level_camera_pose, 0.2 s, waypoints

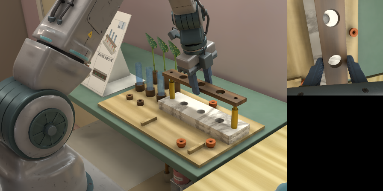R 136 494 1013, 18 97 15, 75 -23 62, 43. Camera 624, -3 45 89, 100 7 0
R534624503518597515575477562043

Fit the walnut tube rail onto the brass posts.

R534625503518597515575477561033
